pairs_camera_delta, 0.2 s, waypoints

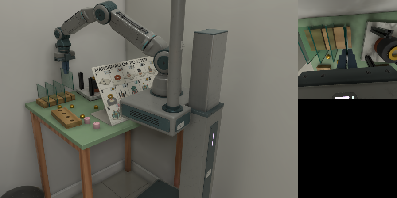R -490 -162 1595, -2 93 37, 70 -25 67, 3. Base. Camera 617, 2 -93 -37

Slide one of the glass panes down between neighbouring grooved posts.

position x=+27 y=-50 z=-2 rotation rx=+0.0 ry=+0.9 rz=+0.4 grip=-3 | base forward=+0 left=+0 turn_left=+0.0
